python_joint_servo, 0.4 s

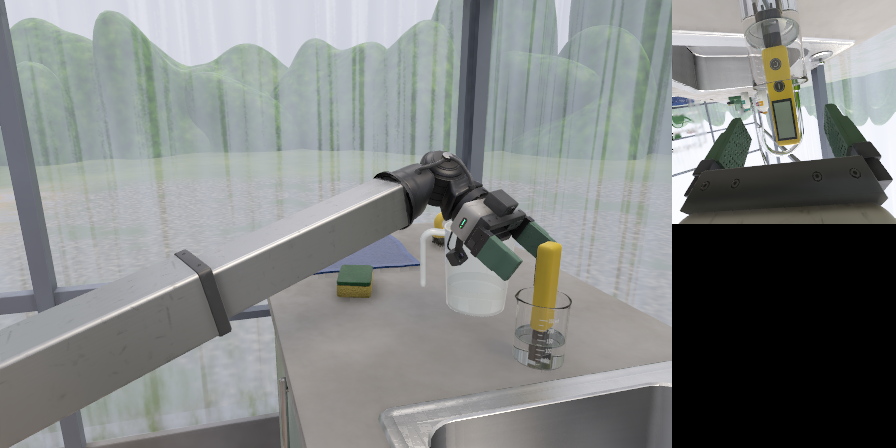R joints 23 103 231 281 -60 -92 -103, 835 -551 1058, -27 -82 -50, 95 -31 0, 90. Camera 152 -662 1288, 82 51 -27, 53 -85 -2
arm.servo_j([0.400, 1.791, 0.231, 0.281, -1.046, -1.610, -1.803])
arm.gripper.move(0.090)

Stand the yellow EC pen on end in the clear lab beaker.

arm.servo_j([0.369, 1.808, 0.233, 0.282, -1.054, -1.645, -1.803])
arm.gripper.move(0.094)
